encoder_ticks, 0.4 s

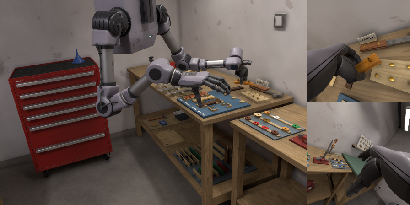R joints -5 12 136 18 -59 3, 494 -250 276, 53 18 -83, 82 13 56, 96, tips 15 -12 123, 26 105 124, 5 106 125, -16 106 122, -40 102 103. L joints 11 26 84 -11 -88 79, 460 554 86, 0 0 -100, -13 -99 0, 32, tips 15 -24 124, 23 -70 126, 5 -70 125, -12 -41 57, -27 -39 52. Torso joints 600. Base. Camera 731 -1093 606, -47 81 -36, 88 47 -8
1992,2184,3596,2255,1377,2077,96,15,-12,123,26,105,124,5,106,125,-16,106,122,-40,102,103,2170,2343,3001,1925,1049,2946,32,15,-24,124,23,-70,126,5,-70,125,-12,-41,57,-27,-39,52,600,0,0,2048

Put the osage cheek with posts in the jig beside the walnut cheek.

1992,2182,3596,2255,1378,2076,96,15,-12,123,26,105,124,5,106,125,-16,106,122,-40,102,103,2078,2336,3139,1954,1104,2812,17,16,-34,122,23,-65,124,5,-65,123,-12,-42,56,-27,-39,52,600,0,0,2048
